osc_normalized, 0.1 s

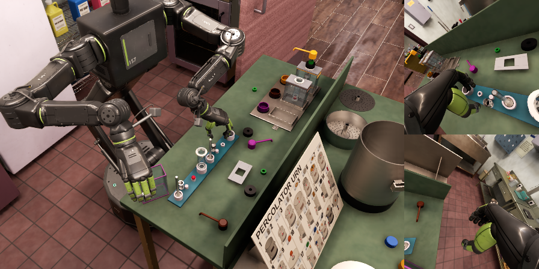R 541 -399 264, 1 0 -100, 93 -37 1, 50, tips 15 14 124, 21 79 125, 4 80 125, -12 80 122, -27 82 109. L 468 21 77, 0 2 -100, -65 -76 -1, 39, tips 14 -20 124, 24 -74 126, 6 -73 126, -10 -41 66, -21 -39 60. Base. Camera 1033 -721 1066, -45 52 -73, 76 65 -1

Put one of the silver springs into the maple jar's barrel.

[0.000, 0.000, 0.000, 0.000, 0.000, 0.000, -0.05, 0.000, 0.000, 0.000, 0.000, 0.000, 0.000, 0.000, 0.000, 0.000, 0.000, 0.000, 0.000, 0.000, 0.000, 0.000, -0.006, -0.041, -0.016, -0.003, -0.002, 0.006, 0.19, 0.000, 0.000, 0.000, 0.000, 0.000, 0.000, 0.000, 0.000, 0.000, 0.000, 0.000, 0.000, 0.000, 0.000, 0.000, 0.000, 0.000, 0.000]
